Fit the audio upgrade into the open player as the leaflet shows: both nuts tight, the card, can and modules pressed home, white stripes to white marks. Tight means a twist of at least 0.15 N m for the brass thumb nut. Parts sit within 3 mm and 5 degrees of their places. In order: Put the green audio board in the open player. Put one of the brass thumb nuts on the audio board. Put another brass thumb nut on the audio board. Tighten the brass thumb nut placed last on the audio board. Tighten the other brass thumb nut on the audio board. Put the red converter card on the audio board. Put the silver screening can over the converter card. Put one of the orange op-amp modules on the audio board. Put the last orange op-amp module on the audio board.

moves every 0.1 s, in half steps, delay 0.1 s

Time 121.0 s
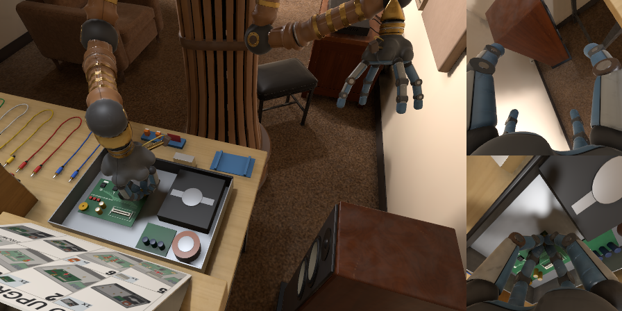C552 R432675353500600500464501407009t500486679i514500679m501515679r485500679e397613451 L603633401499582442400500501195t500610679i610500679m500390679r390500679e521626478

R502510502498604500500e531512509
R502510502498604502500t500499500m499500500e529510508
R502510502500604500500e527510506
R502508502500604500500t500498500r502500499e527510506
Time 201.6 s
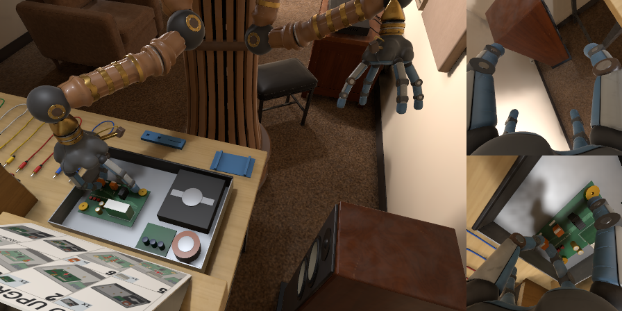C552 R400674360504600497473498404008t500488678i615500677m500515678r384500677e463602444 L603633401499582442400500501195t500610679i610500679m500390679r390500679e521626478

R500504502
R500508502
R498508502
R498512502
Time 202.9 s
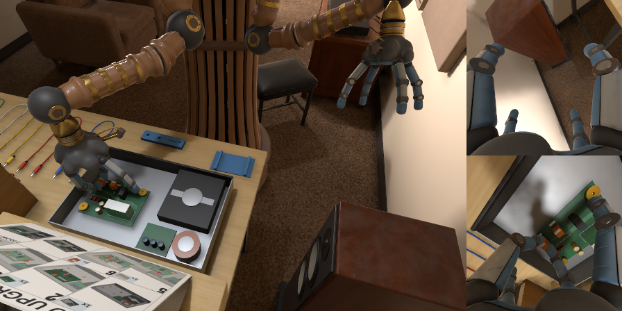C552 R400675360504600497473498404008t500487678i615500677m500515678r384500677e463602444 L603633401499582443400500501195t500610679i610500679m500390679r390500679e521626478

hold
hold
R498496502t500522486m500469478
R498498502t500508496m500488494
Rt500499500m500501500
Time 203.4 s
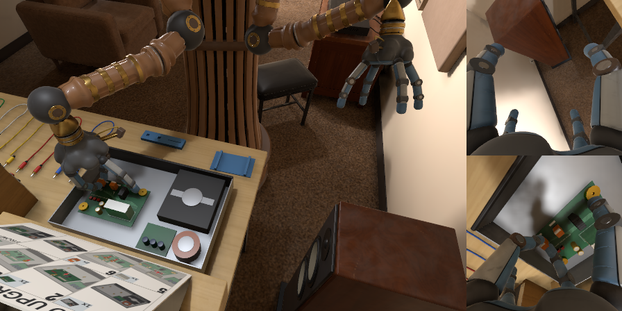C552 R400675360504600497473498404008t500487679i615500677m500515678r384500677e463602444 L603633401499582442400500501195t500610679i610500679m500390679r390500679e521626478

Rm500501500
Rt500499499m500501499
Rt500499499m500502499
Rt500495499i506500497m500504499r494500497
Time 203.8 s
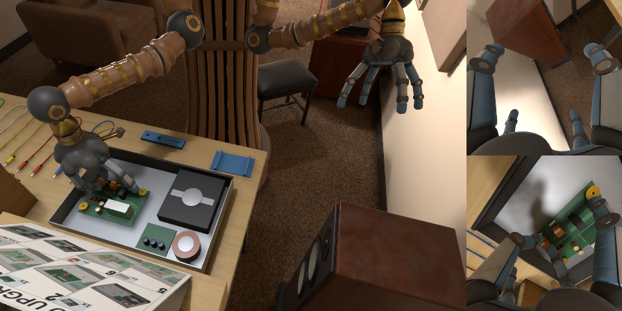C552 R400675360504600497473498404014t500484679i615500677m500517679r384500677e463602444 L603633401499582442400500501195t500610679i610500679m500390679r390500679e521626478

Rt500494500i518500491m500504500r484500491
Ri520500489r483500491
Rt500498501i518500488m500501501r484500490
Ri513500490r486500490
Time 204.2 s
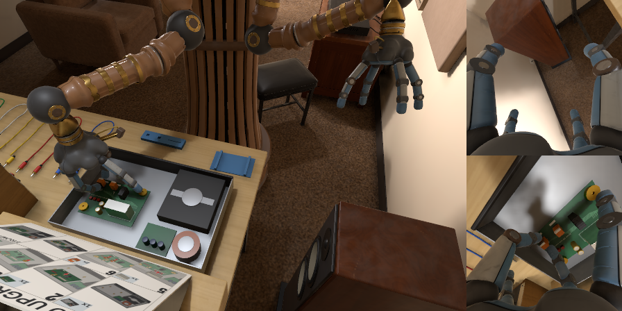C552 R400675360504600497473498404023t500478679i633500668m500521678r369500669e463602444 L603633401499582442400500501195t500610679i610500679m500390679r390500679e521626478

Ri510500492r488500491
hold
Rr496500497
Ri501500499
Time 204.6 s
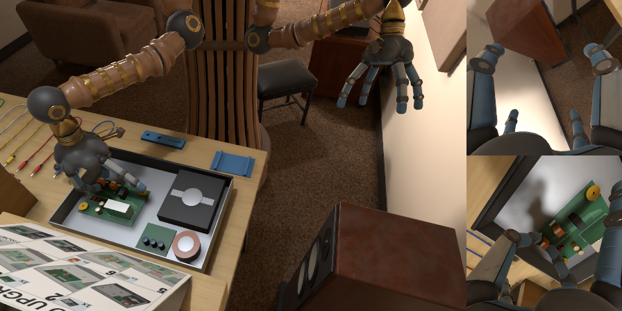C552 R400675360504600497473498404024t500478679i645500659m500521679r355500658e463602444 L603633401499582442400500501195t500610679i610500679m500390679r390500679e521626478

R500494502t500498500i501500499m500503500
R500470502t500492500m500508500r499500499e508488489
R499442504t500487500m500513500e513482486
R501420515e519482490
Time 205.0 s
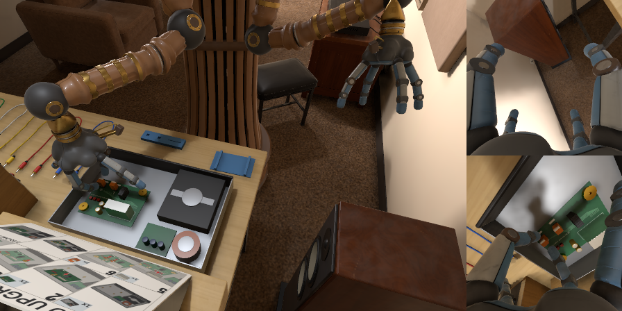C552 R400670360504600496473498404034t500473679i646500658m500526679r355500659e464601443 L603633401499582442400500501195t500610679i610500679m500390679r390500679e521626478

R502410529r498500498e521486496
R505414554e524496511
R507426573e539490518
R507438585e560466508
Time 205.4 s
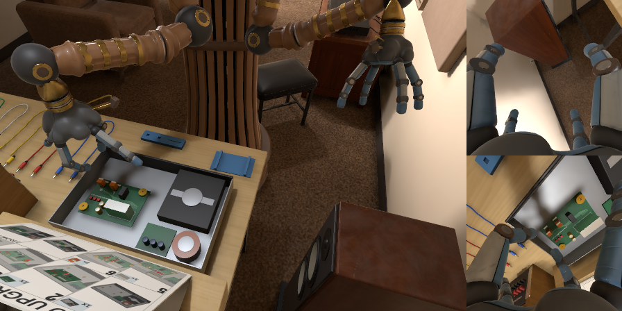C552 R401650371504600495473497404050t500465679i646500658m500535679r356500659e472599446 L603633401499582442400500501195t500610679i610500679m500390679r390500679e521626478

R508446588e572444497
R508458579r497500497e568438490
R505468562e554440485
R502482537e529462488
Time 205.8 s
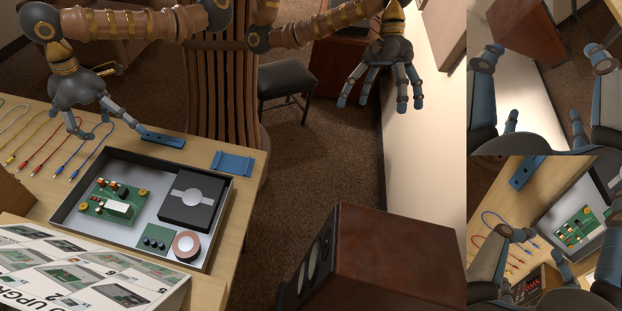C552 R403640387504600495473496404050t500465679i646500658m500535679r356500660e486587446 L604633401499582442400500501195t500610679i610500679m500390679r390500679e521626478

Re508486493
hold
hold
hold
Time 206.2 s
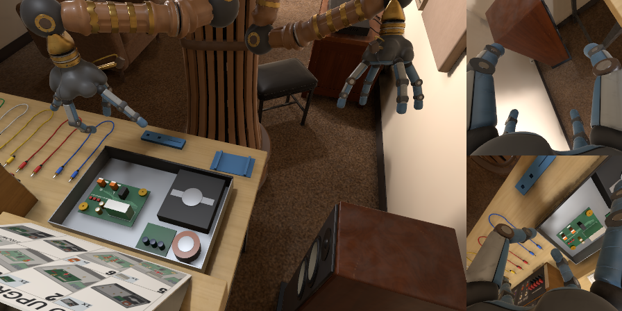C552 R403640389504600496473498404050t500465679i646500658m500535679r356500660e488585445 L603633401499582442400500501195t500610679i610500679m500390679r390500679e521626478

hold
hold
hold
hold
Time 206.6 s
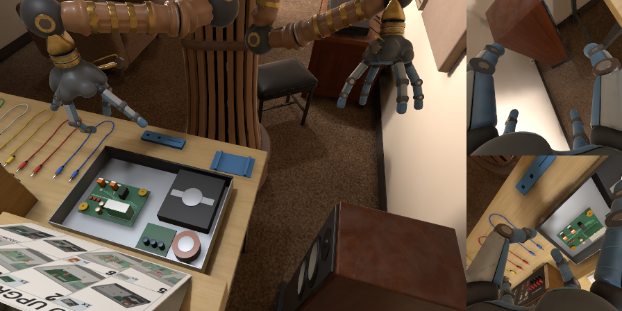C552 R403640389504600497473498404050t500465679i646500658m500535679r356500660e488585445 L603633401499582442400500501195t500610679i610500679m500390679r390500679e521626478

hold
hold
hold
hold
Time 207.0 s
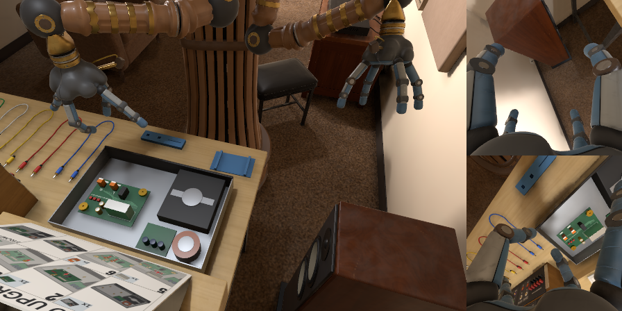C552 R403640389504600497473498404050t500465679i646500658m500535679r356500660e488585445 L603633401499582442400500501195t500610679i610500679m500390679r390500679e521626478

done
